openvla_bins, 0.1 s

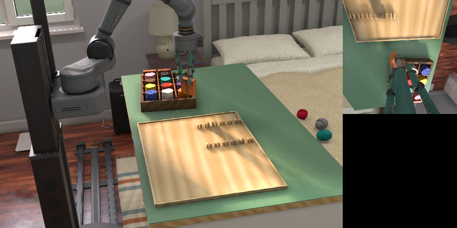R 66 -146 1893, 4 90 44, -65 36 -67, 37. Base. Camera 861, -5 -90 -44

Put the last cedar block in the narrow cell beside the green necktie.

126 119 145 128 119 123 62 128 128 128
